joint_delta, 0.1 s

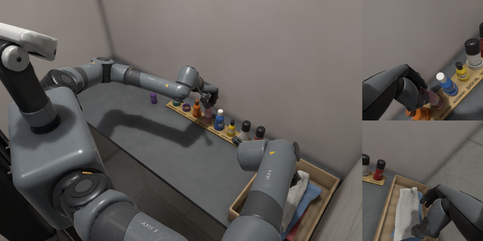R joints 91 88 -95 109 -108 52 -124, 567 -259 207, -1 -2 -100, 99 -11 -1, 58, tips 17 9 124, 27 84 125, 6 84 125, -16 84 121. L joints 41 55 -52 107 31 -76 72, 626 204 119, -1 0 -100, -97 -23 1, 11, tips 17 -33 123, 25 -61 124, 6 -59 124, -13 -55 121. Torso joints 668. Base. Camera 150 -534 933, 29 63 -72, 89 -46 -4

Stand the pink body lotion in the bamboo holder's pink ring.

R500500500500500500500501t500501500i500500500m500500500r500500500 L496498497498494505502489t501489497i499507498m500505498r499499500 B500500500
